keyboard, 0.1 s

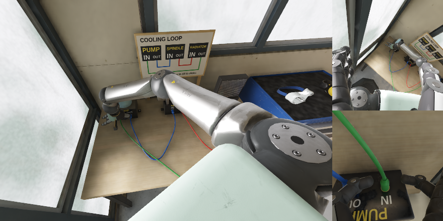R -303 680 518, -15 92 36, -97 -7 -22, 46, tips 0 -34 130, 23 101 130, 0 30 130, -23 98 133. L -263 -51 -104, -30 62 73, 70 -38 61, 126, tips 0 76 145, 23 -74 147, 0 -74 147, -23 -74 147. Base. Head -36 49. Camera 1569, 0 75 66, 100 0 0

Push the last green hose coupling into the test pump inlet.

R> z2 index 0 1 -2
